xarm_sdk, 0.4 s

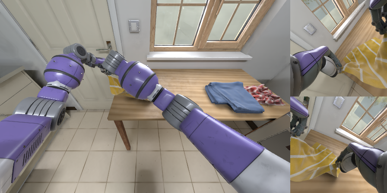R 605 79 1018, 12 -2 -99, 91 -40 12, 0, tips 16 50 120, 20 58 126, 5 54 124, -13 50 122. L 700 244 1012, 15 -1 -99, -84 53 -14, 0, tips 15 -44 122, 20 -59 125, 4 -55 124, -12 -52 121. Base. Head 0 46. Camera 144 0 1368, 70 0 -72, 0 -100 0
right.set_servo_cartesian([604.7, 78.9, 1018.0, 173.1, -1.6, 66.2])
right.set_gripper_position(0)
right.move_thumb(16.0, 50.2, 119.8)
right.move_index(20.2, 58.2, 126.0)
right.move_middle(4.6, 53.6, 124.1)
right.move_ring(-12.5, 49.9, 121.9)
left.set_servo_cartesian([699.7, 243.9, 1012.2, -172.1, 3.9, -121.6])
left.set_gripper_position(0)
left.move_thumb(15.3, -43.9, 121.9)
left.move_index(20.4, -58.5, 125.2)
left.move_middle(4.5, -55.4, 124.3)
left.move_ring(-12.4, -52.4, 121.4)
base.move(0.0, 0.0, 0.0)
head.move(0.1, 45.8)

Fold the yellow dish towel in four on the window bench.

right.set_servo_cartesian([597.5, 57.2, 1033.7, 172.2, -2.0, 68.2])
right.move_thumb(18.5, 65.7, 111.7)
right.move_index(19.7, 38.7, 117.7)
right.move_middle(4.8, 47.5, 120.8)
right.move_ring(-12.5, 49.8, 121.9)
left.set_servo_cartesian([685.5, 236.1, 1028.8, -171.2, 3.3, -119.5])
left.move_thumb(18.7, -65.9, 110.9)
left.move_index(19.8, -41.6, 118.2)
left.move_middle(4.4, -49.1, 121.2)
base.move(0.1, 0.0, 0.0)
